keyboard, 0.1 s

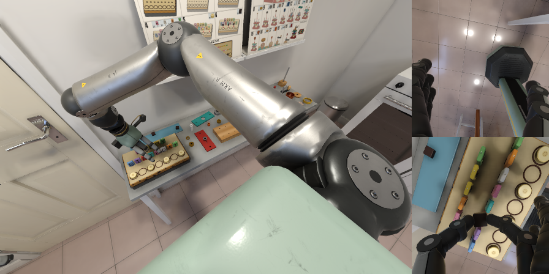R -275 532 379, 13 97 19, 85 -1 -53, 15, tips 0 -18 144, 23 79 144, 0 15 146, -23 80 144. L -479 401 -47, 0 100 0, 80 0 61, 126, tips 0 76 145, 23 -74 147, 0 -74 147, -23 -74 147. Base. Head -37 51. Camera 661, 0 77 63, 100 0 0

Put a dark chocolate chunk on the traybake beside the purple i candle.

R> a1 f8 s22 i1 e7 x15
